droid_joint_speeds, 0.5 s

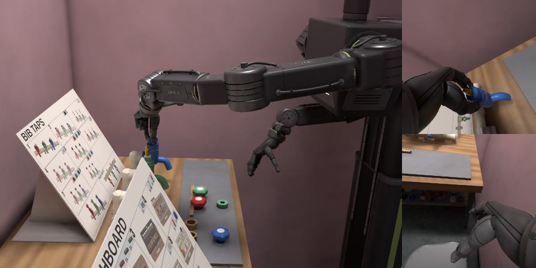R joints -54 2 10 136 24 -55 30, 207 -198 -25, -3 54 -84, 84 -44 -31, 81, tips 13 -10 103, 18 89 104, 3 90 105, -11 90 102, -24 88 86. L joints 80 6 -92 57 101 -50 -33, 588 -88 141, 0 3 -100, -23 97 3, 32, tips 13 -16 105, 20 -62 106, 5 -60 106, -8 -33 49, -18 -33 44. Torso joints 759. Camera 573 1100 570, -10 -94 -33, -99 10 3

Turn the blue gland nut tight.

[0.00, 0.00, 0.00, 0.02, 0.00, -0.01, 0.01, 0.00, 0.000, 0.000, 0.000, 0.000, 0.000, 0.000, 0.000, 0.000, 0.000, 0.000, 0.000, 0.000, 0.000, 0.000, 0.000, 0.10, -0.15, -0.17, 0.38, -1.46, -0.63, 3.01, 0.61, 0.000, -0.005, 0.000, 0.000, 0.002, 0.000, 0.000, 0.002, 0.000, 0.000, -0.002, 0.014, 0.000, 0.000, 0.012, -0.005]
